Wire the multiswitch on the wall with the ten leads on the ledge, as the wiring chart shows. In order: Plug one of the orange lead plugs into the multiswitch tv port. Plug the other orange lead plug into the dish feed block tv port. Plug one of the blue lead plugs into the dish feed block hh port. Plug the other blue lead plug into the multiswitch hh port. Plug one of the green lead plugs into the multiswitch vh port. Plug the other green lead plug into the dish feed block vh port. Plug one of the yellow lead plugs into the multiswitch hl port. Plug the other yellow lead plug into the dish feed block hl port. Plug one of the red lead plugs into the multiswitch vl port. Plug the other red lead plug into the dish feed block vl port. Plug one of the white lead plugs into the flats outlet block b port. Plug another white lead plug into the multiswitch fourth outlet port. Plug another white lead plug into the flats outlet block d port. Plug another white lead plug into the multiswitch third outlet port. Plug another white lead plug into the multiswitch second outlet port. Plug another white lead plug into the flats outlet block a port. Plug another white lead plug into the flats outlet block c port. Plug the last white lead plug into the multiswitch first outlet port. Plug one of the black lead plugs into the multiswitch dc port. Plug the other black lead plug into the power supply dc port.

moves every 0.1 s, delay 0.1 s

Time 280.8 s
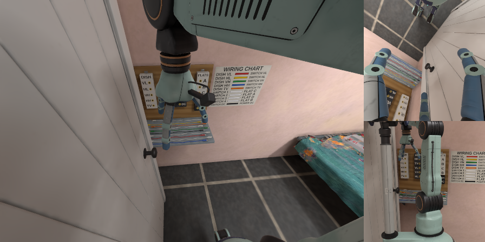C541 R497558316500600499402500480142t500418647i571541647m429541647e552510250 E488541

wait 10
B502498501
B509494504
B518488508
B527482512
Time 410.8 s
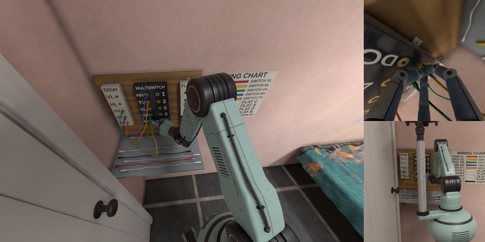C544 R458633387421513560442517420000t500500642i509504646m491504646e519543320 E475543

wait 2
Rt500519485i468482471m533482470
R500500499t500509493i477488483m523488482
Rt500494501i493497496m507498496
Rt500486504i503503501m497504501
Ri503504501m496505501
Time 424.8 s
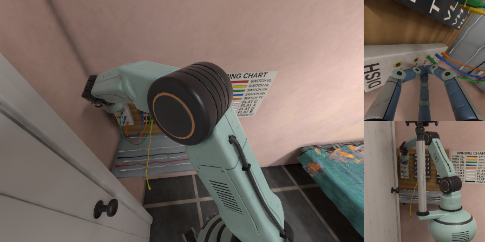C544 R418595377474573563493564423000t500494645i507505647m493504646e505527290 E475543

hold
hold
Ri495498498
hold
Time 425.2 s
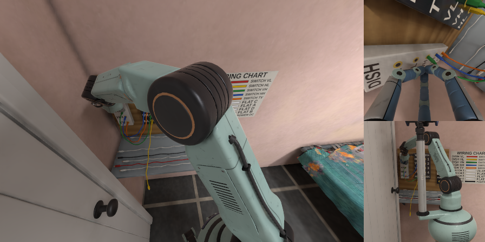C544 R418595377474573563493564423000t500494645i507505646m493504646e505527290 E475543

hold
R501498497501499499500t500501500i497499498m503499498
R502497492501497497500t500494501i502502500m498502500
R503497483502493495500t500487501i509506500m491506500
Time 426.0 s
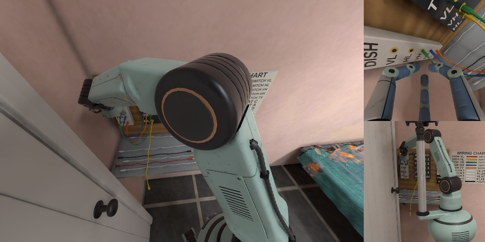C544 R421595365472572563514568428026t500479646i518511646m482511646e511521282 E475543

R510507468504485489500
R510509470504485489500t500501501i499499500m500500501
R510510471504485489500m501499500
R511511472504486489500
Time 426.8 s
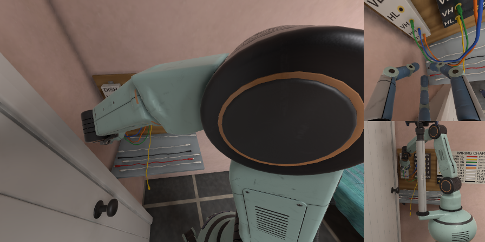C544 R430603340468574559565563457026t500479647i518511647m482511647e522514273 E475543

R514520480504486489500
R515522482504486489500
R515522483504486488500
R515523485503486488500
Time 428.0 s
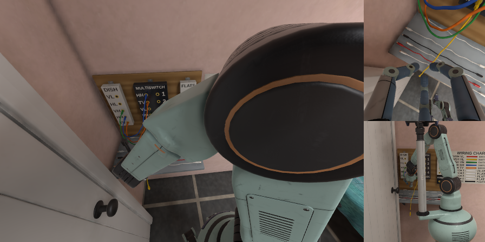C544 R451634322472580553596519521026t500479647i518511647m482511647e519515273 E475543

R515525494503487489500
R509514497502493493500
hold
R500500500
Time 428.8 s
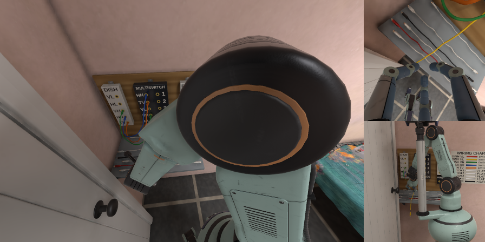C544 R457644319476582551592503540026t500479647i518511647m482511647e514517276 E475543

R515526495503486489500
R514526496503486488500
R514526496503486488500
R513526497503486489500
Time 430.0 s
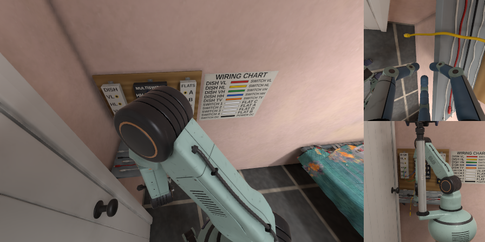C544 R471679317481584551537458583026t500479647i518511647m482511647e488540289 E475543

R499522497505483494500
R498521495505483495500
R495519494506483496500
R492517493506482496500
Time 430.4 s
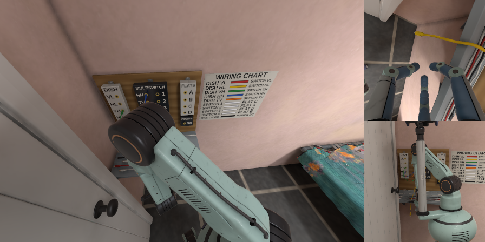C544 R470688315475582552511449585026t500479647i518511647m482510647e479551293 E475543

R490515493506482496500
R488515493506483497500
R487514492506483498500
R486513491506482497500
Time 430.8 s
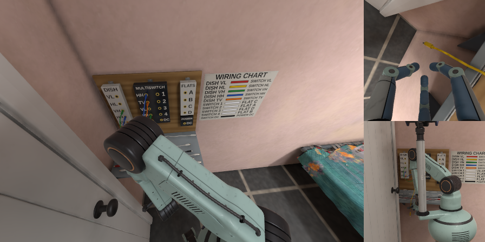C544 R465695312465578552486441580026t500479647i518511647m482510647e473560293 E475543

R486513491506482497500
R486512492506483498500
R486511494505484498500
R487509497504487499500
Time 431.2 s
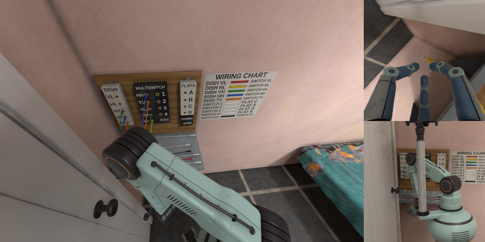C544 R458700308456576548464436568026t500479647i518511647m482510647e470568293 E475543

R490506500503492499500
R494503501502496500500
R497501501
hold
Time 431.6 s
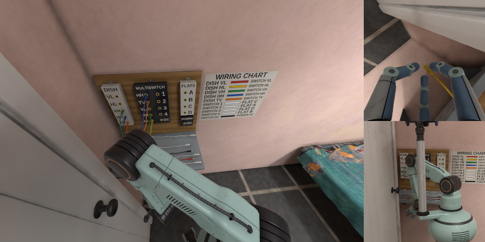C544 R455702308452574547458434562026t500479647i518511647m482510647e469571294 E475543

hold
hold
R500501504499500500500
R499503508498500500500
R499505511498499500500
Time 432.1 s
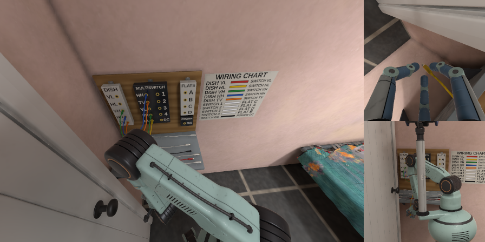C544 R455702310452575546458434563026t500479647i518511647m482510647e470571296 E475543

R498505512498499500500
R497504511498500500500
R496503509
R496502507
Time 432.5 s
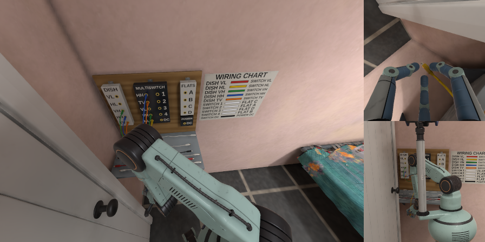C544 R454704314452576544458436565026t500479647i518511647m482510647e473571301 E475543

R497501505
R498500502
hold
hold
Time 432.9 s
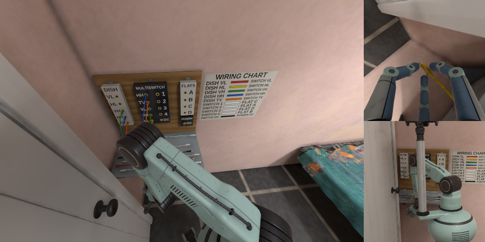C544 R452705316452576544458436565026t500479647i518511647m482510647e473571301 E475543

hold
Rt500502499i497498498m502499499
R500500499t500508497i490494495m509495496
Rt500505500i495497500m504498500
Ri498499501
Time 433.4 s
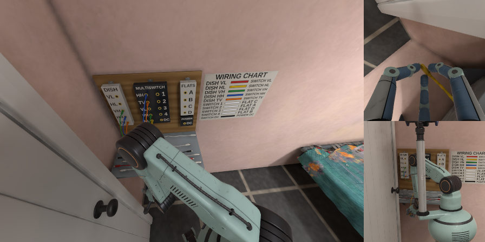C544 R452705316452576544458436565014t500485645i512507644m487508645e473571301 E475543

Rt500501502i504502502m496502502
Rt500504501
Rt500505500
Rt500506500
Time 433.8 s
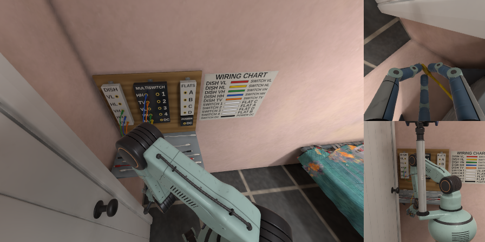C544 R452705316452576544458436565017t500488647i515509646m483509647e473571301 E475543

Rt500506500
Rt500505500
Rt500505498i494497498m506497498
Rt500515490i480488488m521488488
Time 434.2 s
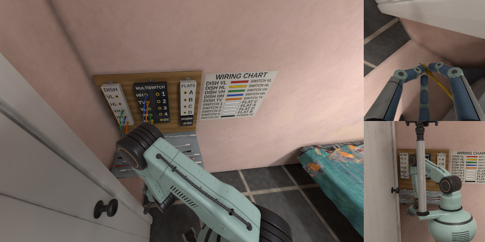C544 R452705316452576544458436565012t500494647i515509646m484509646e473571301 E475543

Rt500502500i496498500m504498500
Ri500500502m500500502
Rt500498501i501501501m499501501
Rt500502499i497499499m502499499
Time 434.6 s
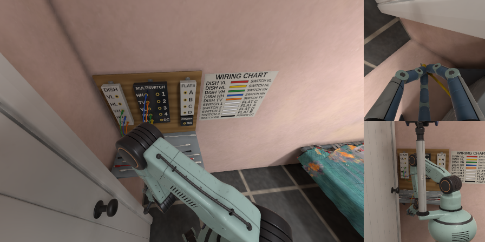C544 R452705316452576544458436565004t500496646i511506646m488507646e473571301 E475543

Rt500500501i497498501m503498501
Ri498499501m502499501
Rt500499501i497498501m503499501
Ri495497500m505497500
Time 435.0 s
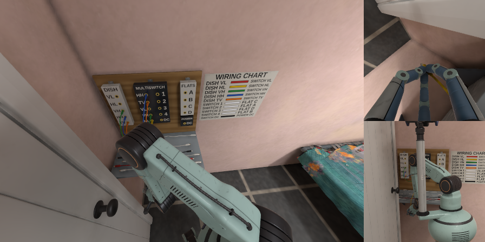C544 R452705316452576544458436565002t500496647i510506647m490506647e473571301 E475543

Ri494497499
Ri494497499m506497499
Rt500505497i493497496m506497496
Ri493497496m506497496
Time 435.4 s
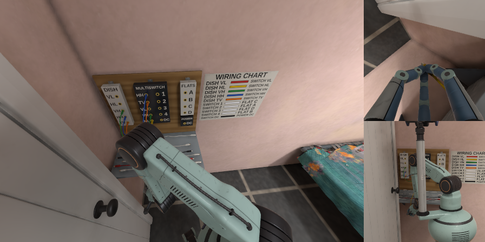C544 R452705316452576544458436565000t500494648i508504648m492504648e473571301 E475543

hold
Rm506497497
hold
Rt500502499i496498498m503498498
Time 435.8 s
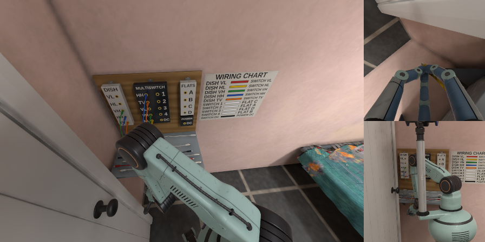C544 R452705316452576544458436565000t500495647i507504647m492504647e473571301 E475543

R500500499t500493500i503502499m497502499
R501500498t500486499i509506499m491506499
R502500498t500485500i510506500m490506500
R503499496i509505500
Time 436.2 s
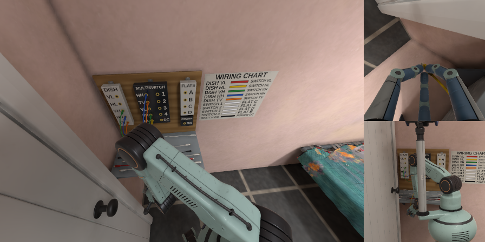C544 R453705315452576544458436565016t500483646i513508646m486508646e473571301 E475543

R503499494t500496500i504502500
R503499491m499501500
R502498489
R501498492
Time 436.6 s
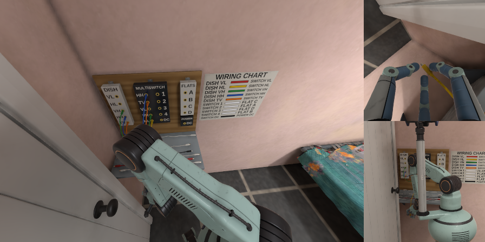C544 R454704311452576544458436565025t500480646i517510647m482511647e471571298 E475543

hold
hold
hold
R500500499
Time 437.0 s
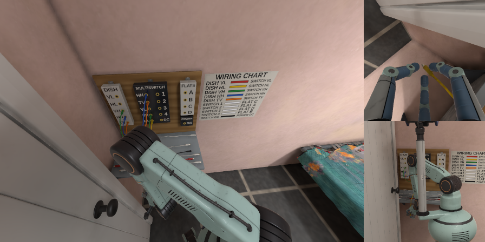C544 R454704311452576544458436565025t500480646i517510647m482511647e471571297 E475543

hold
hold
hold
hold
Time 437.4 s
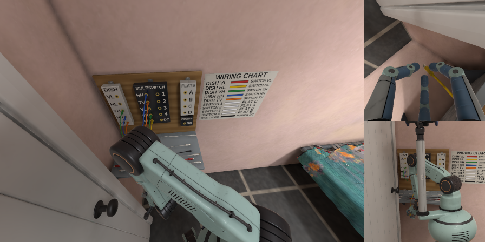C544 R454704310452576544458436565025t500480646i517510647m482511647e471571297 E475543

hold
hold
hold
hold
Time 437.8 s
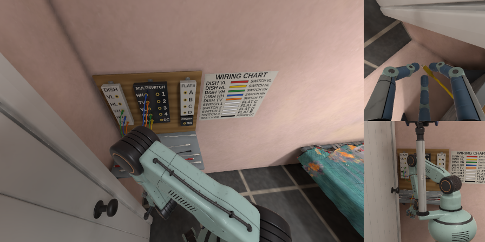C544 R454704310452576544458436565025t500480646i517510647m482511647e471571297 E475543

hold
hold
hold
hold
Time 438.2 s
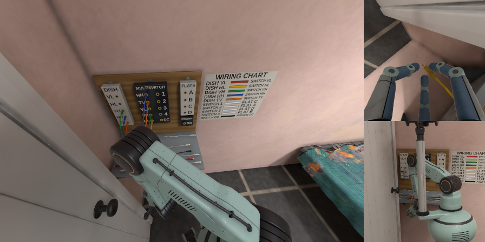C544 R454704310452576544458436565025t500480646i517510647m482511647e471571297 E475543

hold
hold
hold
hold
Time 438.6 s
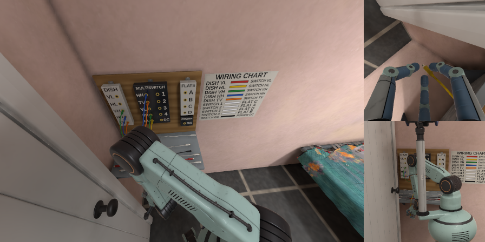C544 R454704310452576544458436565025t500480646i517510647m482511647e471571297 E475543

R500501504
R499503509
R498503511501500501500
R496502511
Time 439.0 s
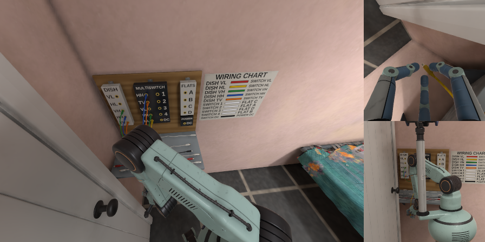C544 R454705313451576544458436564025t500480646i517510647m482511647e472572300 E475543

R495501508
R496501505
R498500503
hold
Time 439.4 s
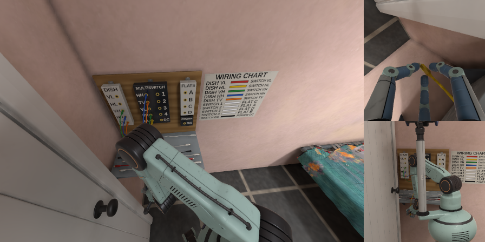C544 R452705316451575544458435564025t500480646i517510647m482511647e473572301 E475543

hold
Rm500499500
Rt500504499i494497498m506496498
Rt500502500i499499500m502499500
Rt500505498i493496497m507496497
Rt500503501i498499501m502499501
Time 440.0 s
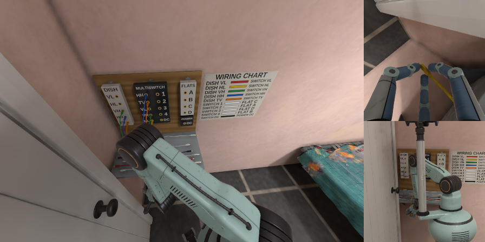C544 R452705316451575544458435564019t500482646i515509646m485509646e473572301 E475543

Rt500503501i498498501m503498501
Rt500502501i503501501m497501501
Rt500505500
Rt500505500
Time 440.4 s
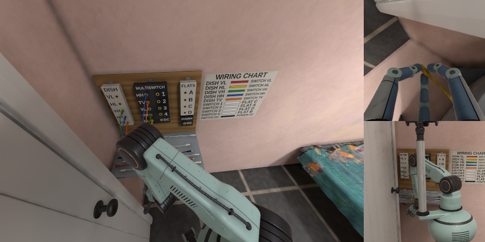C544 R452705316451575544458435564015t500485647i514508646m487508646e473572301 E475543

Rt500505500
Rt500505500
Rt500505500i501501501
Rt500505500m500501501
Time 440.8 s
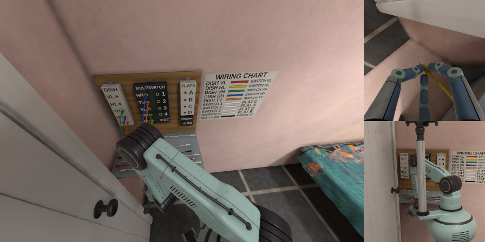C544 R452705316451575544458435564013t500492647i515509646m485508646e473572301 E475543

Rt500510494i486492493m514493493
Rt500502500i496498500m504498500
Ri497498501m503498501
Rt500501500i498499499m502499499
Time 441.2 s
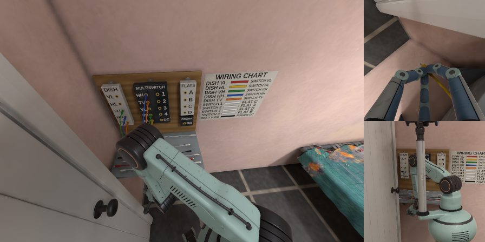C544 R452705316451575544458435564003t500497645i511506645m489506645e473572301 E475543

Rt500515490i481489487m519489487
Rt500499500i496498500m504498500
Rt500502499i496498498m504498498
Rt500513492i483491488m517490488
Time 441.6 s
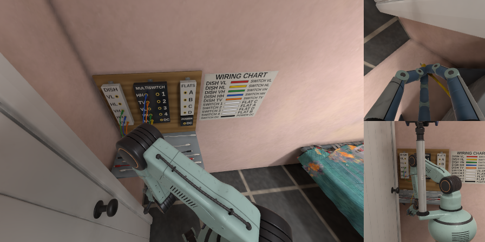C544 R452705316451575544458435564001t500497645i510505646m490505646e473572301 E475543

Rt500525482i471484474m529483474
Rt500527479i467482470m533482469
Rt500525480i468483471m532482470
Rt500515488i475488481m525487480
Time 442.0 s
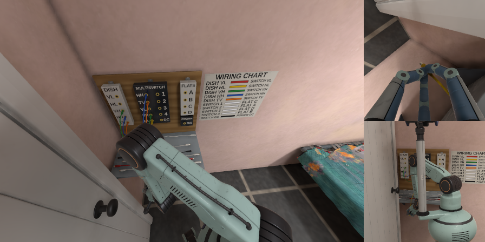C544 R452705316451575544458435564000t500500644i510503645m491505645e473572301 E475543

Rt500496498i492498495m508496494
Rt500482503i505506502m494504501
Rt500482503i507507502m493505502
Rt500486503
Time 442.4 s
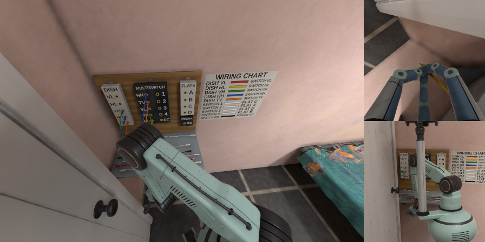C544 R452705316451575544458435564006t500491645i511505645m490505644e473572301 E475543

hold
hold
hold
hold
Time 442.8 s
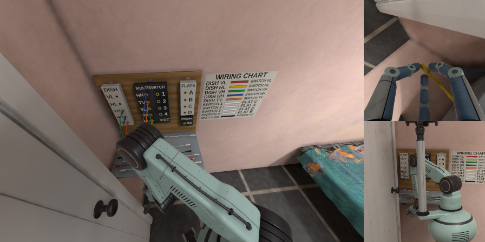C544 R452705316451575544458435564022t500481646i517509646m484509647e473572301 E475543

hold
hold
hold
hold
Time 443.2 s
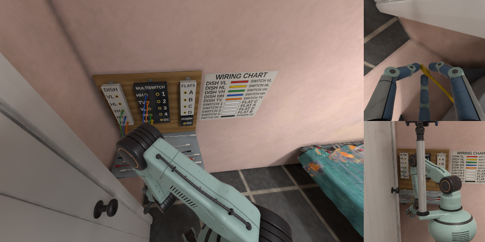C544 R452705316451575544458435564022t500481646i517510647m484509647e473572301 E475543

R499501500
R499502500t500505500i496498500m505497500
hold
Rt500505500i496498500
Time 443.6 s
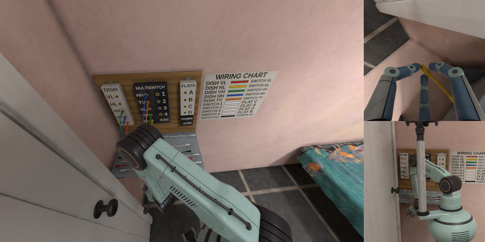C544 R452705316451575544458435564018t500483647i516509647m486508647e472572301 E475543

Rt500501500i499499500m502499499
Rt500505497i493496496m508495495
Rt500511495i485492492m515491491
Rt500514493i482490489m518490489
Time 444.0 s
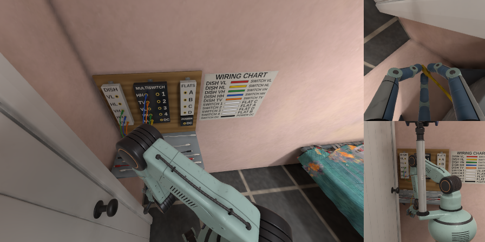C544 R452705316451575544458435564010t500487646i513507646m489506646e472572301 E475543

Rt500513493i480490488m520490487
Ri482491488
Rt500510495i483492490m518492489
Rt500509495i484493490
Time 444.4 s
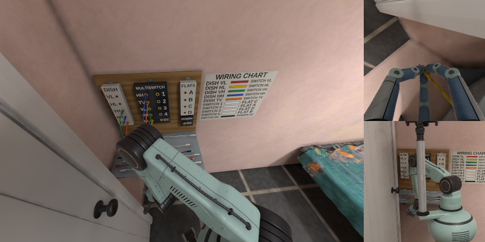C544 R452705316451575544458435564006t500490644i511505645m490505645e472572301 E475543

Ri484493491m517493490
Rt500508495i484494491
Rt500508496
hold
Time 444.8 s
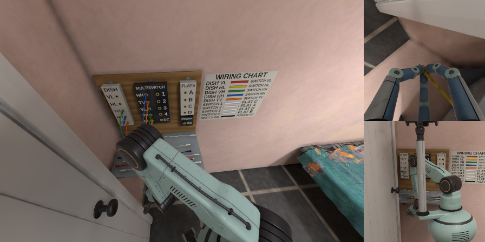C544 R452705316451575544458435564007t500490644i511505645m490505645e472572301 E475543

R500499500
R502496498
R504492496
R507485494498502502500t500508496i484495491m517494490
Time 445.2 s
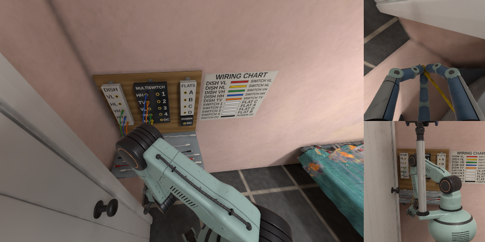C544 R453704315451575544458435564007t500490645i511505645m490505645e473571300 E475543

R509480496495505504500
R508476501492507507500t500507496i485495492m517495491
R507476504490509509500
R507478505489510510500
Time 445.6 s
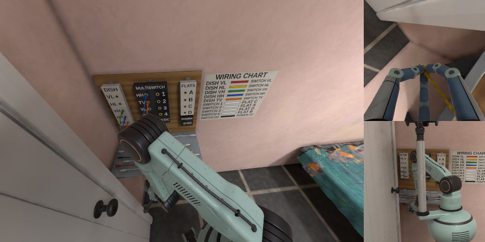C544 R456694315448575541472440574007t500490645i511506645m490505646e479561302 E475543

R506480504488511510500m517494490
R505484503487511510500i484496492
R503487503487511510500m518494490
R502489503488511510500i484496491
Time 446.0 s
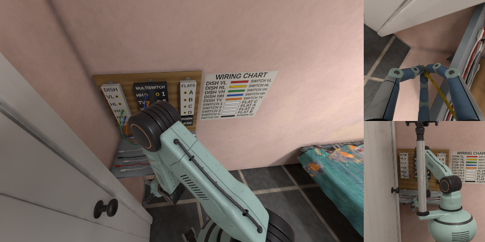C544 R458686316443574536494453588007t500490644i511506646m490505646e486554305 E475543

R500490502488511509500i484495491
R497491501488511509500t500506497m518495490
R495492501488511509500
R493491500488512510500
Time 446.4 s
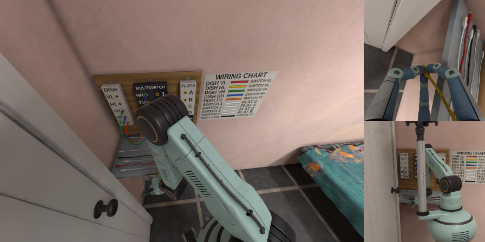C544 R457682317439572533515470594007t500490644i511506645m490505646e490550306 E475543

R492491499488513510500
R491491498489512509500
R490490499489512509500
R490490500489513509500
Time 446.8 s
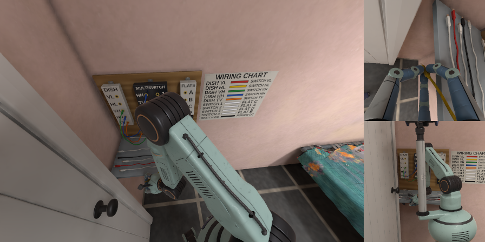C544 R453678316435569533537490592007t500490644i511506645m490505646e490548304 E475543

R490491500489513509500t500505498i483495491
R489492501490513508500
R489492502490514509500
R490492502490514509500i484496492
